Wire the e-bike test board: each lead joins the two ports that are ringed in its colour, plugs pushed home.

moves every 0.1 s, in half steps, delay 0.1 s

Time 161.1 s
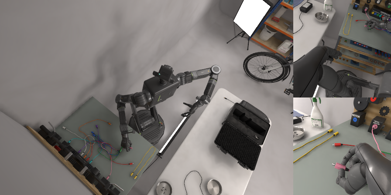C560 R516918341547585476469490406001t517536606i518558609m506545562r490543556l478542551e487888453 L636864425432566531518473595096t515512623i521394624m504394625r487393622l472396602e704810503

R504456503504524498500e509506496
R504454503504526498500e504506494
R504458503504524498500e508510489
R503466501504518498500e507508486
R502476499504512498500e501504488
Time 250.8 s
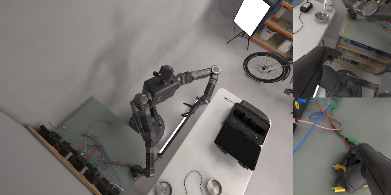C560 R522929286463584460447516583002t518534606i518559608m506543574r490540566l479539559e553868359 L637864424432566531518473595096t515512623i521394624m504394625r487393622l472396602e704810503

Rt504529478i507474477m500500497r500500497l501500497
Rt504529479i507472477m500500497r500500497
Ri507472476m500500497r500500497l501501498
Rm500500497r500500497l500500498
Ri508471475m500500497r500500497l500500498
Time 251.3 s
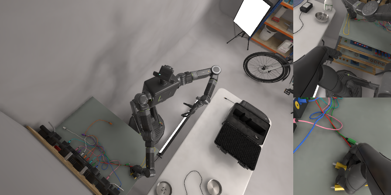C560 R523929286462584460447515583000t519537605i518560608m507544569r490540562l479540556e553868358 L637864424432566531518473595096t515512623i521394624m504394625r487393622l472396602e704810503

hold
R499496503i508470474m500500497r500501497l500501498
R499484503
R502466504t503526481m500500497l500501498
R505446506t503522485i507473479r500501498l500501498
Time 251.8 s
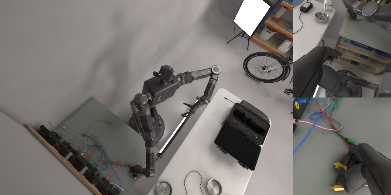C560 R523928286463584461447515583000t519537605i518560608m507544565r490540558l478540553e554868359 L636864424432566531518473595096t515512623i521394624m504394625r487393622l472396602e704810503

R510428513501500502500t502519488i506476482m500500497r500501497
R512412521504498503500t501515491i505479486m500501497l500501498
R508406532507494506500t501514492i505481487m500501498r500501499
R494406545510492507500t501518489i505478484m500502500r499502500e539512531
R477414555513492509500t502522485i506476481m500501501e519524531
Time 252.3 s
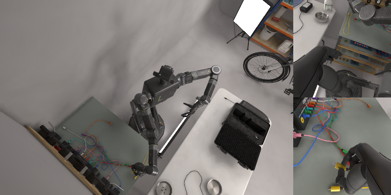C560 R525909290462584462445513582001t519536606i518559608m507544561r490542555l478542550e562871364 L637864424432566531518473595096t515512623i521394624m504394625r487393622l472396602e704810503

R455426561514490511500t503525483i507475479l500500501e492540530
R437448565517488512500t503527480i507473476m500500501e476552533
R422470565517488512500t504528479i508472474
R415488564516488515500e476548538
R408498558516488515500
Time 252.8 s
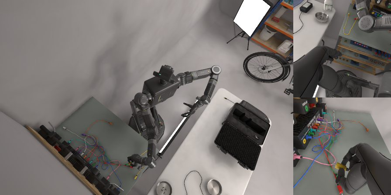C560 R514893305458585468436498577001t519536606i518559608m507545562r489543555l478542551e561881373 L637864424432566531518473595096t515512623i521394624m504394625r487393622l472396602e704810503

R404504549516488515500
R399508534516488515500
R398518517514488516500
R401530500513490514500e430526511
R406544487512490512500e426520506
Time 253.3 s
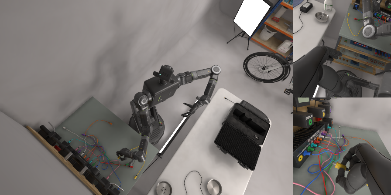C560 R489895316451583474430480568001t519537606i518559608m507545562r489543556l478542551e550891381 L636864424432566531518473595096t515512623i521394624m504394625r487393622l472396602e704810503

R411552475510490511500
R417558468508490512500
R423560463507492510500
R431558461506494508500
R442552461505494506500
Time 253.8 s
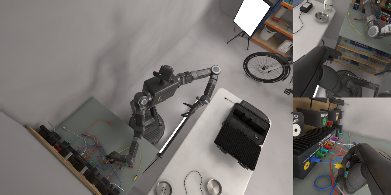C560 R466908310444580478427466560001t519537606i518559608m507545562r489543556l478542551e533893380 L636864424432566531517473595096t515512623i521394624m504394625r487393622l472396602e704810503

R451544461
R464530461
R473520466
R482512475
R488506484t503527480
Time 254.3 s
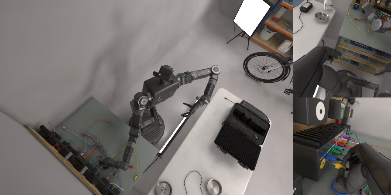C560 R454919300442579478427462557001t519537606i518559608m507545562r489543556l478542551e524886371 L636864424432566531517473595096t515512623i521394624m504394625r487393622l472396602e704810503

Rt502524483i507473477
R499498498t501520487i506476481m500500499r500501499l500500499
Rt501516490i505479484m500501498r500501498l500501499
Rt500512493i504483488
Rm500499500r501500500l501500500
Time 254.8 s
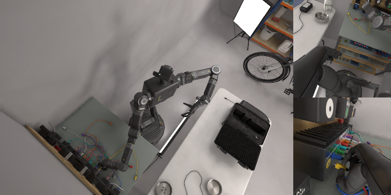C560 R453920298443579478427463557001t518536606i518558608m507546561r490544554l477543550e522884369 L636864424432566531518473595096t515512623i521394624m504394625r487393622l472396602e704810503

hold
hold
R503498501
hold
hold
R501498502m500500501r499499501l500500501
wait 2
